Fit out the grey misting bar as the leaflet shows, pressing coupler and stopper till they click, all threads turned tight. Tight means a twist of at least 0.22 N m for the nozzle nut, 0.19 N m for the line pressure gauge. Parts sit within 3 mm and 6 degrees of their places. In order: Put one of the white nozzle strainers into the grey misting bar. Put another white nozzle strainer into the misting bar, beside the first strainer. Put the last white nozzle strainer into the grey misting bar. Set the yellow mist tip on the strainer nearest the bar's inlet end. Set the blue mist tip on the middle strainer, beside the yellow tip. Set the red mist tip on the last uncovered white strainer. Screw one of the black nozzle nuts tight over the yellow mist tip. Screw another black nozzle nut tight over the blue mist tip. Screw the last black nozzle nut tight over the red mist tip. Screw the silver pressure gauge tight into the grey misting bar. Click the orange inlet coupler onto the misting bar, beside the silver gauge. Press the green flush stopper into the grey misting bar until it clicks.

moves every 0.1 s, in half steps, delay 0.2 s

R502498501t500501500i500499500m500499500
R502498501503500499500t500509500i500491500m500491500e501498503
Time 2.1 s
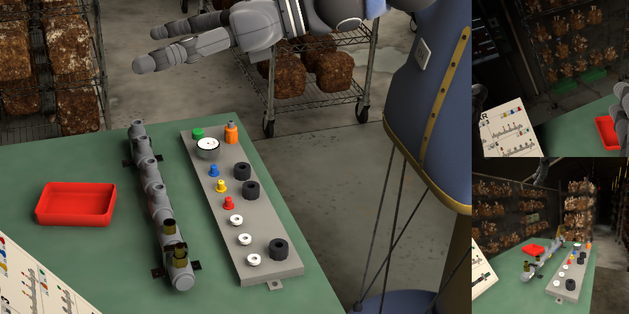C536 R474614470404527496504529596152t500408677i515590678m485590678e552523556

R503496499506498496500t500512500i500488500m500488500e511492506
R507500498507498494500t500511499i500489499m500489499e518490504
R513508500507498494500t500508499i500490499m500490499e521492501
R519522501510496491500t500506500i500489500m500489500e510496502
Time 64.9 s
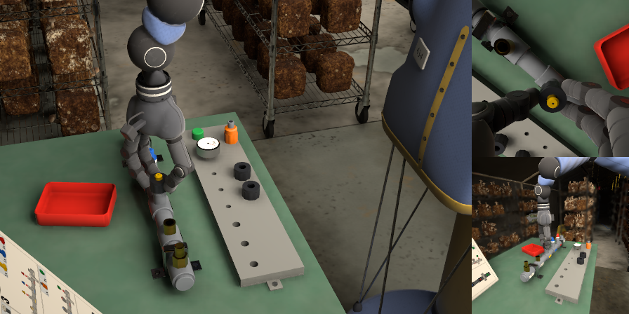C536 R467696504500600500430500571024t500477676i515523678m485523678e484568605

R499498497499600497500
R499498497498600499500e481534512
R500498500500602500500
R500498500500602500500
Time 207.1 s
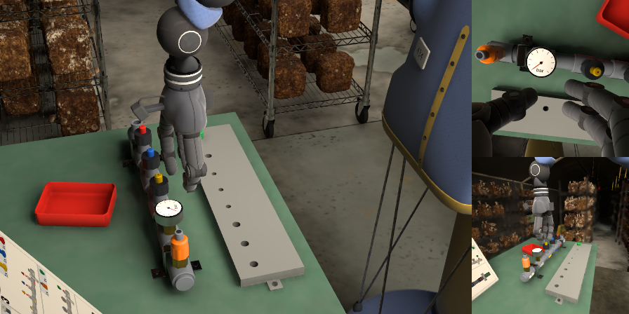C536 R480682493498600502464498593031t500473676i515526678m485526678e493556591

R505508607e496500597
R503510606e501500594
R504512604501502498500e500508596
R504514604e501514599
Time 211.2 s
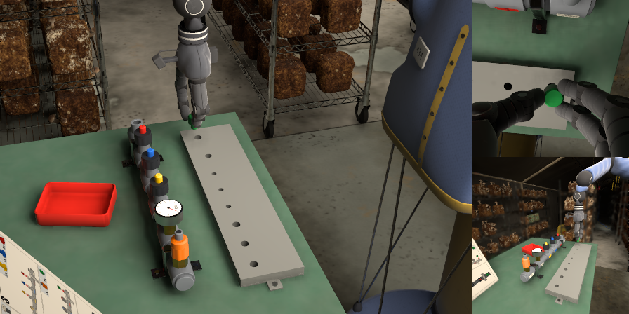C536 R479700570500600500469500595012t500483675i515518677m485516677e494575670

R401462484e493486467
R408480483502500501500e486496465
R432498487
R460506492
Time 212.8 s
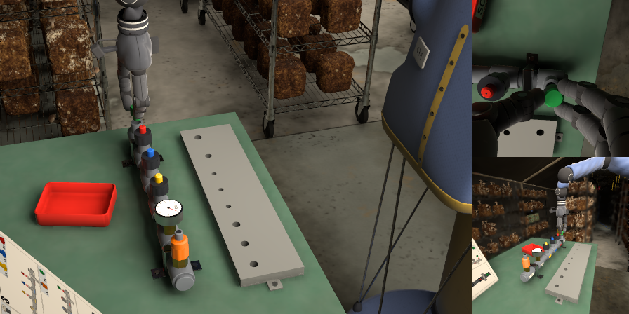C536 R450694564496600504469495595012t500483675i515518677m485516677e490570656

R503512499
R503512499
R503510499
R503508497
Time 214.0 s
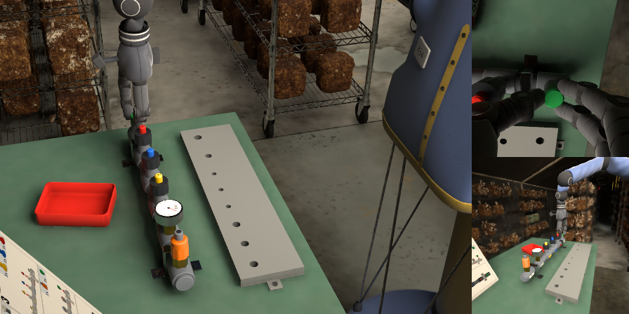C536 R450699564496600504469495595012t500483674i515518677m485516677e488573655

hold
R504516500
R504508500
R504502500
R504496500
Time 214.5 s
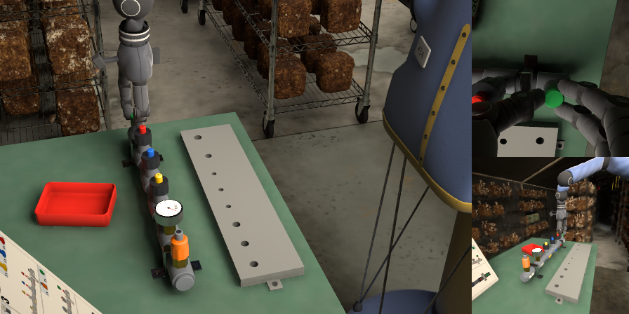C536 R450699564496600504469495595012t500483674i515518677m485516677e488572655

R504492500
R503492499
hold
hold
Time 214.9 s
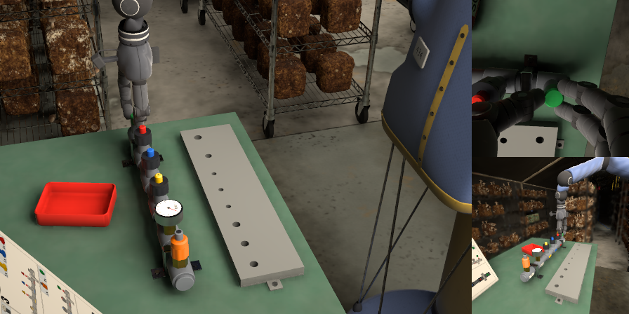C536 R450699564496600504469495595012t500483675i515518677m485516677e488572655

R503490497t500518492i500484494m500485494
Rt500501500i500499500m500499500
R503488499t500499500i500501500m500501500
R503486499t500498499i500502499m500502499
R503482499t500497499i500503499m500503499
R503480497t500492500i500508500m500509500
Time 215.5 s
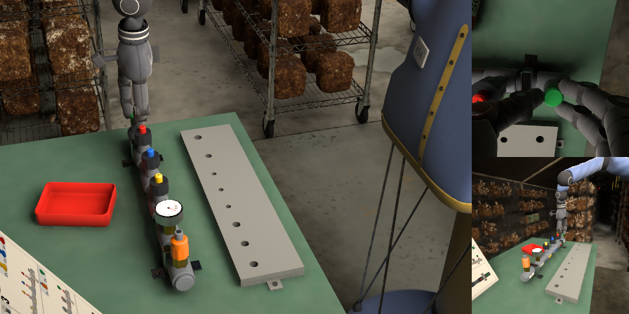C536 R450698564496600504469495595016t500480676i515520678m485518678e489572656

R503476499t500483502i500516501m500518501
R503470499t500477502i500522501m500524501
R506452500498500506500t500482501i500517500
R512434502495500513500e534472534
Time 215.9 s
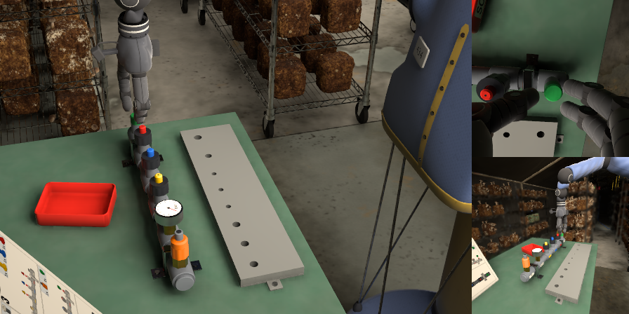C536 R450693564496600504469495595041t500468676i515532678m485531678e490570656

R523418507490500520500t500496500e547466552
R533412508490500522500e553468563
R546416513489500524500e556474568
R558426517489500524500e558482573
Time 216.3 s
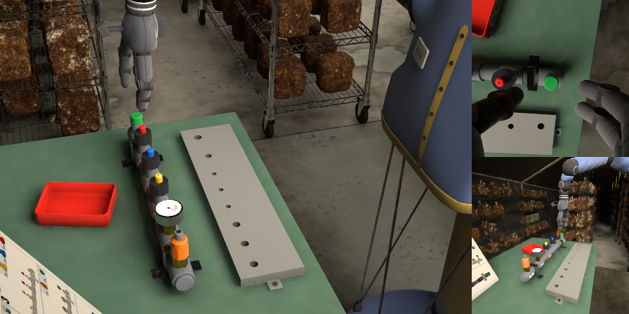C536 R452681564487599500469496595068t500454677i515545678m485545678e497564663

R567438521489498524500e558488573
R571454520490498522500
R560476516491500518500
R543494512494500515500
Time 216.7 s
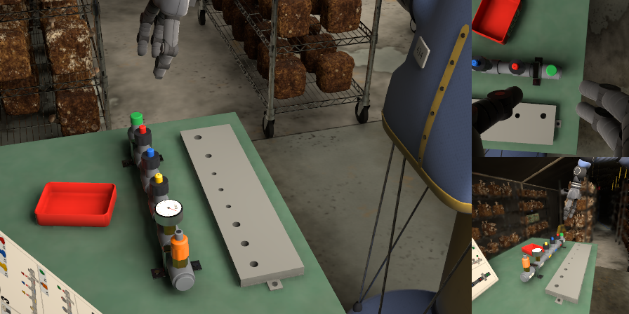C536 R463666568470595492469499595069t500454677i515545678m485545678e510559677

R524502505497500507500
hold
R503496497500500500500
R503496499
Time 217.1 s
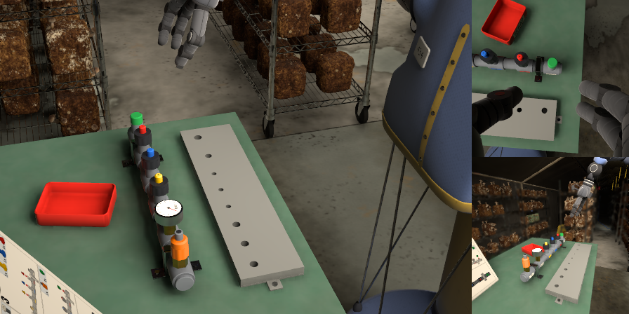C536 R472663570459590487469500595069t500453677i515545678m485545678e515559685

hold
hold
hold
hold
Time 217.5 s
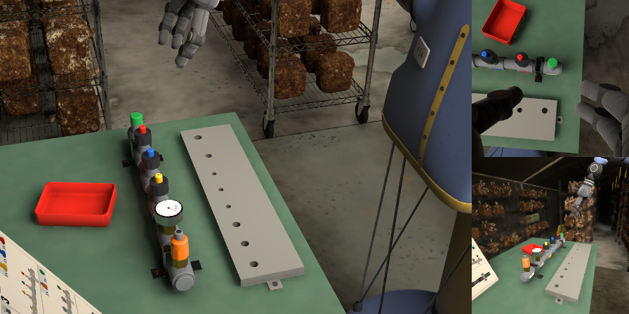C536 R472663571459590487469500595069t500453677i515545678m485545678e516559685

hold
hold
hold
hold
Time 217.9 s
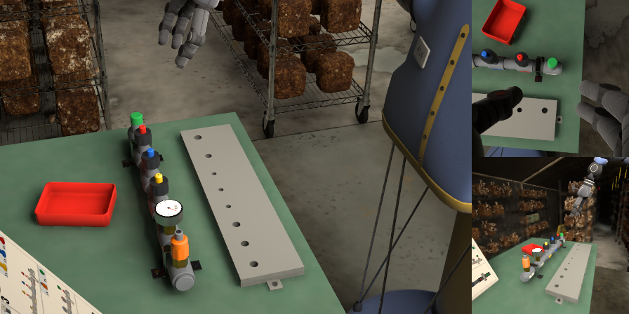C536 R472663571459590487469500595069t500453677i515545678m485545678e516559685

hold
hold
hold
hold
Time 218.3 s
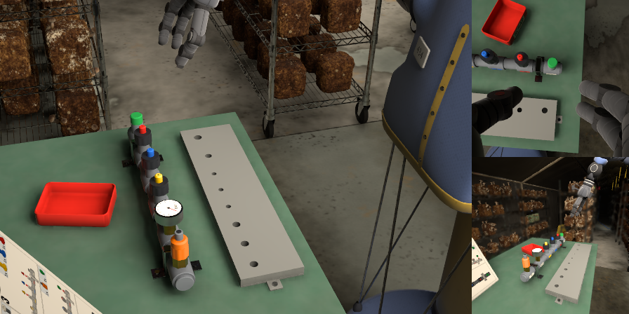C536 R472663571459590487469500595069t500453677i515545678m485545678e516559685

done
